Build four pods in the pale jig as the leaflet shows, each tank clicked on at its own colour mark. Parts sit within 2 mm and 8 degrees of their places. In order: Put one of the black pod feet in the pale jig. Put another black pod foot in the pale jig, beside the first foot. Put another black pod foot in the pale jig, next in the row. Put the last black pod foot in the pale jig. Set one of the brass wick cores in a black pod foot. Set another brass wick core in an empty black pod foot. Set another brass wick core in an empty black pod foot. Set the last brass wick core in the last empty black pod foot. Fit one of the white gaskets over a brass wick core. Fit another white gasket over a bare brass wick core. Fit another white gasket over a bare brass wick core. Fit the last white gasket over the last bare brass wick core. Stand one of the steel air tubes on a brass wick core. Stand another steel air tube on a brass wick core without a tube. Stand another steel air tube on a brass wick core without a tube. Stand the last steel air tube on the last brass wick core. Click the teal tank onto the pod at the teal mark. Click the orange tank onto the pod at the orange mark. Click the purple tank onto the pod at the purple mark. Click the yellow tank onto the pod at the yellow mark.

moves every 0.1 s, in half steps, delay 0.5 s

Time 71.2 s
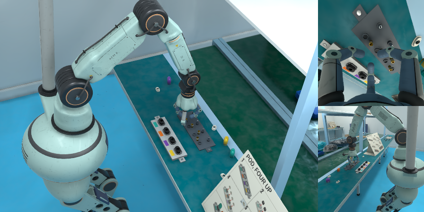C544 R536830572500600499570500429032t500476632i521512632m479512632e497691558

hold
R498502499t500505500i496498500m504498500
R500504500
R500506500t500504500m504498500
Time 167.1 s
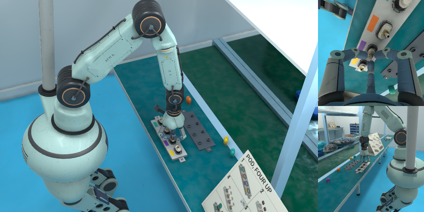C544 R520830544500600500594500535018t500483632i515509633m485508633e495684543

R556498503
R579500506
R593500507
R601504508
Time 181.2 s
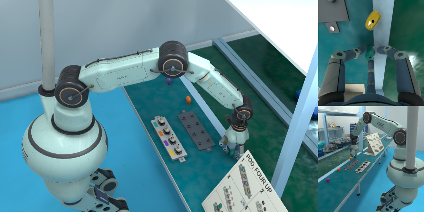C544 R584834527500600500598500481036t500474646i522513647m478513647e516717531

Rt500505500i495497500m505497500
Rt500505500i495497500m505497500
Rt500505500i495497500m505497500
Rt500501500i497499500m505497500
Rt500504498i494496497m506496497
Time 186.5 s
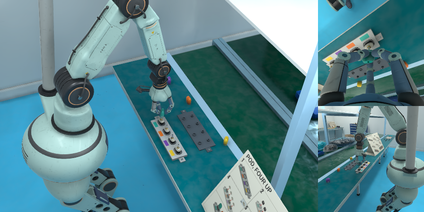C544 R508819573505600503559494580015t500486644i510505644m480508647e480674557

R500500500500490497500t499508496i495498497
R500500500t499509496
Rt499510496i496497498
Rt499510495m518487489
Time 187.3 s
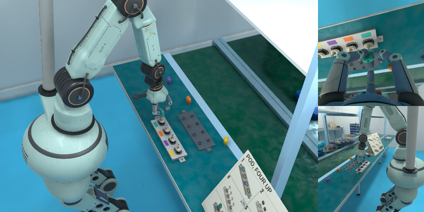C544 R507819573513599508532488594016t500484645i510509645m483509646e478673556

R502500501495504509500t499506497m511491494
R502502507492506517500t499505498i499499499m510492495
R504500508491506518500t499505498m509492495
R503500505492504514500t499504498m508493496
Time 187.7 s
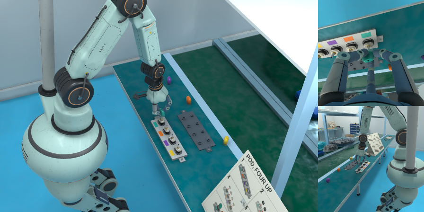C544 R507819573513599508533488594016t500483645i511508645m484509645e478673556

R502500501497504508500i499500500m507493496
hold
R500500500499500502500
hold
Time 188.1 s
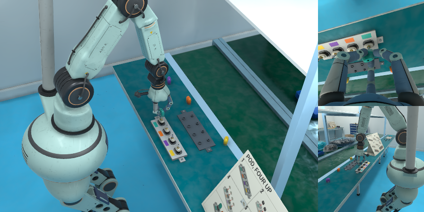C544 R507819574505600503536495593017t500483646i512508646m484509646e479674557

Rm506494497
R501500498501502498500i499500500
R500500497504506498500
R500502497507508498500
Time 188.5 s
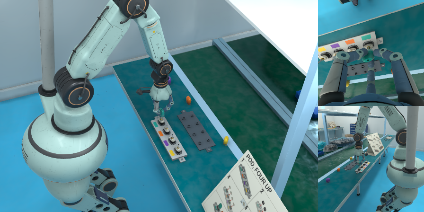C544 R507819574500600500538500592018t500482646i513508646m485509645e480675558

R498502499507510498500
R500506500506510499500
R500512500
R500518500
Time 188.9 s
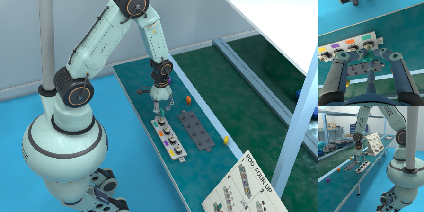C544 R508819574500600501539499592018t500482646i513508646m485509646e480675558

R500520500
R500522500
R500520500
R500518500
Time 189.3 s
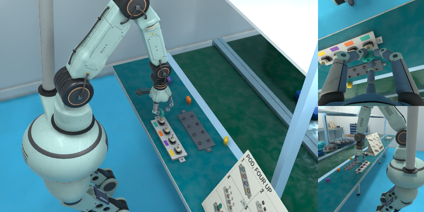C544 R507820574501600505545495589018t500482646i513508646m485509646e480675557

R500512500
R500508500
hold
Ri500499499m505493497
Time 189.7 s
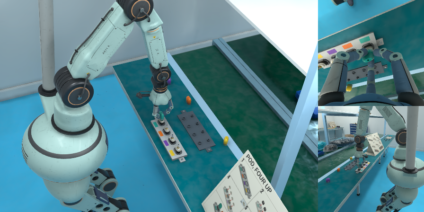C544 R507824574501600505546495589018t500482646i513508646m485509646e484678558

hold
hold
hold
R500502500500502500500t499508497i496498499m510491495
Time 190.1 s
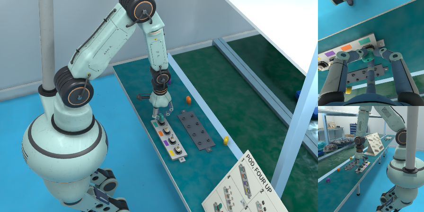C544 R507827574501600505545495589018t500482646i513508646m485509646e486680559

R500504500500504500500t499510496i493496497m512489493
R502506501500504500500
R500506500
R500508500t499510496
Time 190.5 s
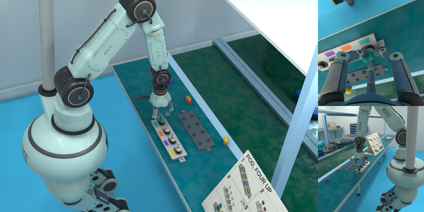C544 R507827574501600505545495589018t500482646i513507645m484509646e486680559

R500510500
R500512500
R500514500
hold
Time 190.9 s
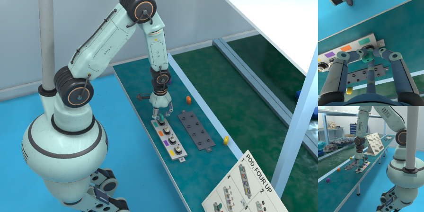C544 R508827574502600505547495588016t500482646i512507645m485509645e486681560

R500512500t499509496i495497498m509488494
Ri490494494m511493494
hold
hold
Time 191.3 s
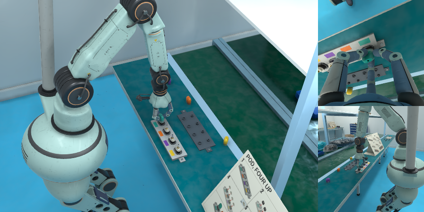C544 R507828574502600505547495588016t500483645i512507645m486509645e487681560

hold
R500512503
Rt500508497i491495495m510490495
R502512501
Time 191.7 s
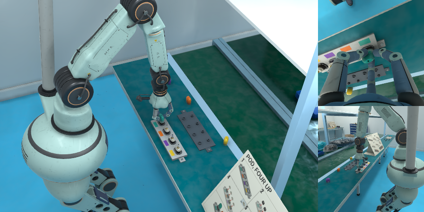C544 R508828573502600505547495588015t500483645i512507645m486510645e487681560

hold
R500504500i493496497
R500498500
R500496500
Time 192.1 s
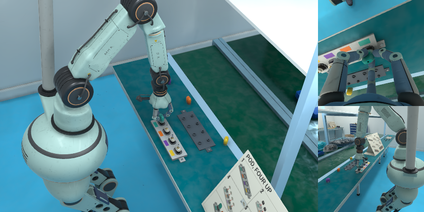C544 R507829574502600505548495588015t500483645i511506644m486510645e487682560

R500494500
R500494500t500508497i495498498m509491495
R500494500t500506497i497499499m507492496
hold
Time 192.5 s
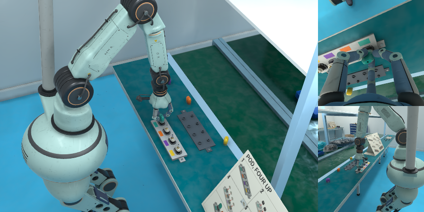C544 R507828574502600505548495588015t500483645i511506644m486510645e487682560

Ri497499499
Rt500507497
hold
R500500500500502500500
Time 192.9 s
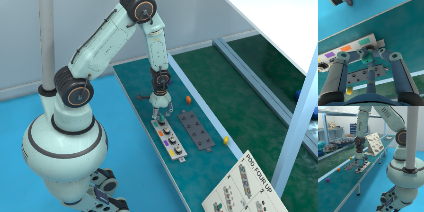C544 R507827574502600505547495588015t500482646i511506644m486509646e486681560

R502500501500506500500
R502502501500510500500
R502504501500508500500
R502506501
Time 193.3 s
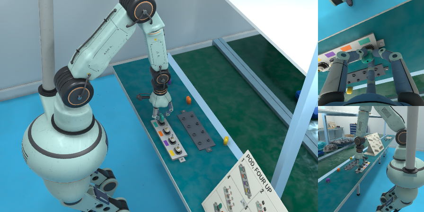C544 R507827574502600505547495588016t500482646i511506645m485509646e486680559

R500506500i497499499m507491495
hold
Rt500508497i495498498m509489494
Rt500509496i493497497m510489494
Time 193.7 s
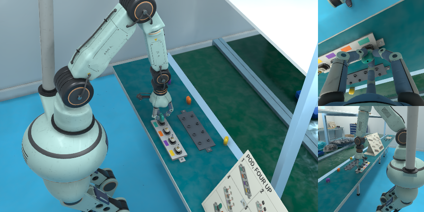C544 R508827574502600505552495585016t500482646i511506645m485509646e486680559

Rt500510496m510488493
hold
hold
R500500500i494497497
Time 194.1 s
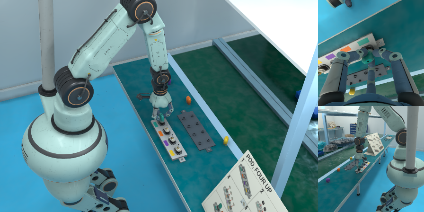C544 R508828574502600505552495585016t500482646i511506645m486509645e486681560

R497498500
hold
Rt500507497i499500500m507491495
R500502500
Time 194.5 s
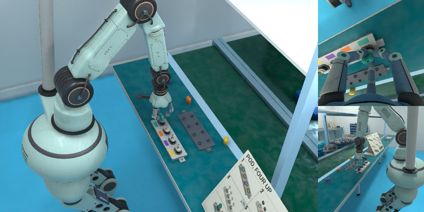C544 R508828574502600505552495585015t500483646i511506645m486509645e486681560

R500504500
R500504500
R500504500
hold
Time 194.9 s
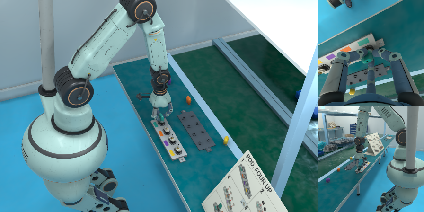C544 R507827574502600505552495585015t500482646i510506644m485509645e486681560

Rt500509496i497499499m509490494
Rt500510495i496498497m510489493
Rt500511495i494497497m511488493
Rt500508496i496498498m509491495
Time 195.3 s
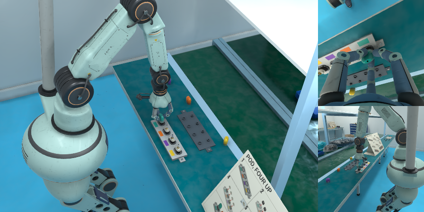C544 R507828574502600505552495585016t500482646i511506645m485509645e487681560

Rt500503499i499499500m503497499
Rt500499500i501501500m499500500
Rt500497500i503502500m497501500
Rt500495500i505503500m496502500
Rt500492500i510506501m492504500
Rt500494501i509505502m494503501
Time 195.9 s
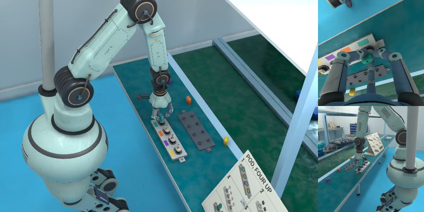C544 R507828574502600505552495585015t500482646i511506644m485509645e487681560

hold
R500498500i503502501
R500490500
R500480500i501501500
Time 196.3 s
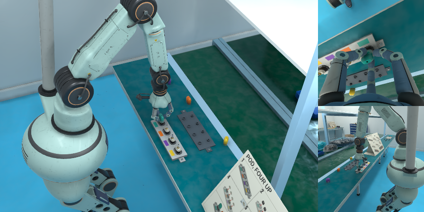C544 R507828574502600505552495585021t500479646i513508645m483511646e487681560

R500470500
R500464500
R500466500500502500500
R502474504
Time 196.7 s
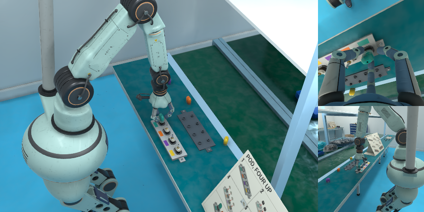C544 R507828574502600505552495585036t500473647i522512646m477514647e487681560

R512484514499506502500
R526494525499512502500
R542500541499522502500
R554500555499528502500
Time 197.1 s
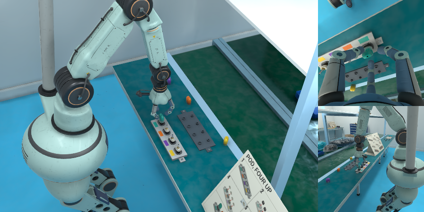C544 R507822574502600505552495585037t500473647i523513646m477514647e482677558

R562500564499532502500
R566500568499534502500
R569502567499536502500
R568504569499536502500
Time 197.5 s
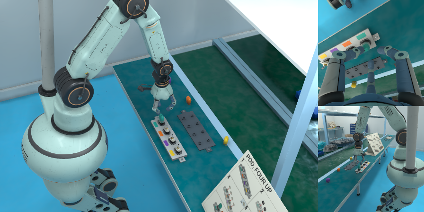C544 R510818577502600504557496582037t500473647i523513646m477514647e480675558

R566510568497534500500
R560518563497530500500
R549526551500524500500
R537528537500520500500
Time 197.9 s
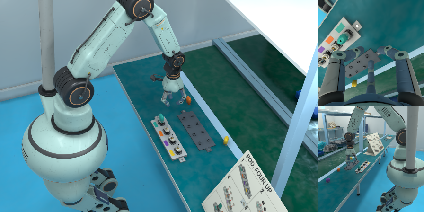C544 R523818590501600502574498567037t500473647i523513646m477514647e484681564

R522522520501512498500
R510516510501504498500
R503510502
hold
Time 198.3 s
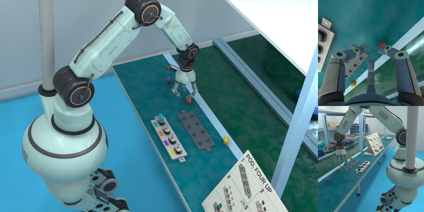C544 R537821604500600500589500546037t500473647i523513646m477514647e491692571

R500500500
hold
hold
hold
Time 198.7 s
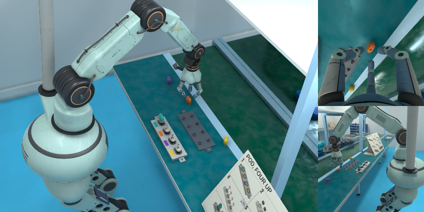C544 R542826610500600500593500537037t500473647i523513646m477514647e494699575

R500502500
R500508500
R499514502500498500500
R499520502
R500524500
R500526500
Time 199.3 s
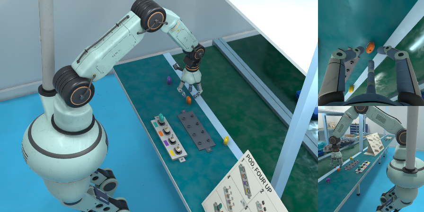C544 R543826610500600500593500537037t500473647i523513646m477514647e495699575

R500524500
R500520500
R500512500
hold
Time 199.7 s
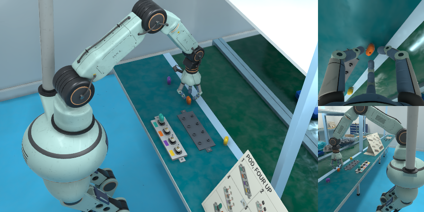C544 R542830610500600500592500538037t500473647i523513646m477514647e495701576

hold
hold
Rt500506500i496497500m504497500
hold
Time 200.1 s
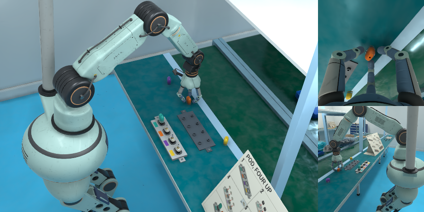C544 R542834610500600500592500538037t500473647i523513646m477514647e497705577

Rt500506500i496498500m504497500
Rt500506500i496498500m505497500
Rt500506500i496498500m505498500
Rt500506500i496497500m505497500
Rt500503498i497498498m503498498
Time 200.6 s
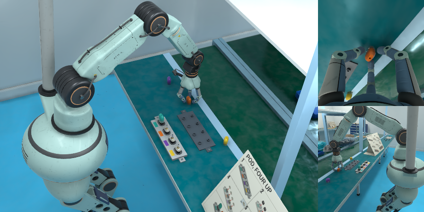C544 R542835610500600500592500538032t500476647i521512647m479512647e497705577

Rt500506497i493496496m507495496
Rt500506496m508495495
Rt500506497m507495496
hold
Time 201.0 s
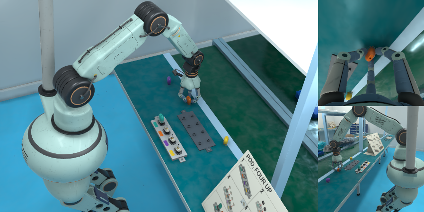C544 R542834610500600500592500538023t500482648i517510647m483510647e497705577

Rm506496497
hold
R500496500
R500486500
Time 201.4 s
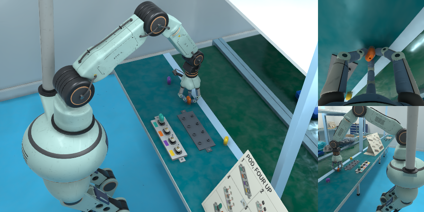C544 R542835610500600500592500538021t500482647i516510646m484510646e497705577

R498472496
R494458488
R487450472
R477444454
R467448436
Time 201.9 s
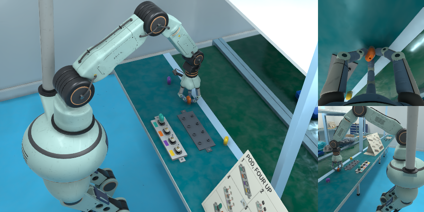C544 R542834610500600500592500538021t500482647i516510646m484510646e497705577

R457454423
R454468416
R454484413499498502500
R452494412i495495497m506495497
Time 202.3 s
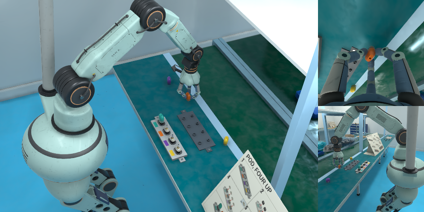C544 R540825606500600500592500538021t500482647i516510646m484510646e494697573

R452498412
R454500413
R456502414
R462506429
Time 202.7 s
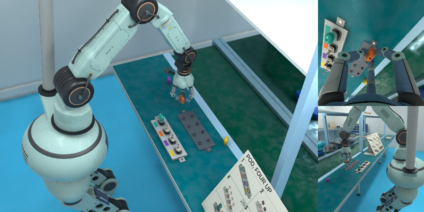C544 R531816589500600501592499538021t500482647i516510646m484510646e487684564

R469512445497498500500
R480514461
R489512479
R496508492
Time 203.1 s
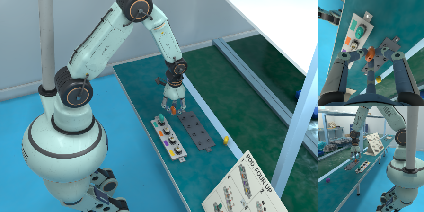C544 R521816570500600501592500539021t500482647i517509646m484510646e483676555

hold
hold
Rm505494497
hold
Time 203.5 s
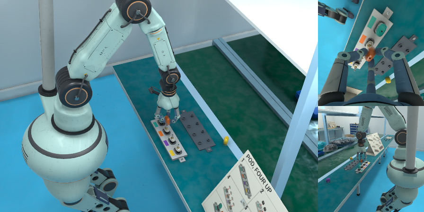C544 R515818559500600500592500540021t500482647i517509646m484510646e483674550

R500500500500502500500
R500504500
R500508500500504500500
R500514500
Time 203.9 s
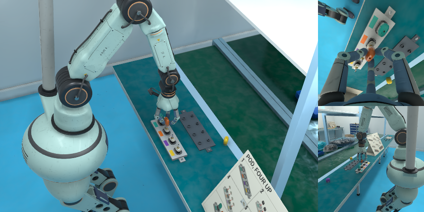C544 R515819558500600500592500540021t500482647i517509646m483510646e484675549

R500518500
R500522500
R500522500
R500522500
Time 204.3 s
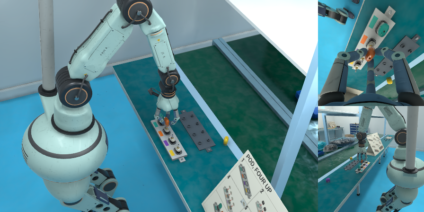C544 R515819558500600500592500539021t500482647i516509646m483509646e484675550

R501518498
R500512500
R500506500
hold
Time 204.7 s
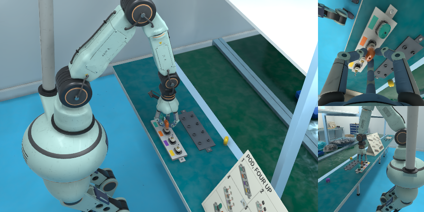C544 R515823558500600499593500538021t500482647i516509646m483509646e487678550

R500502500
hold
hold
hold
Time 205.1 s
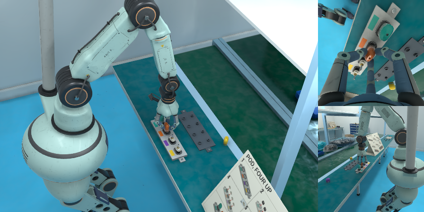C544 R515827558500600500593500538021t500482647i516509646m483509646e490681551

Rt500510495i492494496m510494495
R500502500t500512495i489492495m513492494
R500506500t500512494i489492494
R500508500
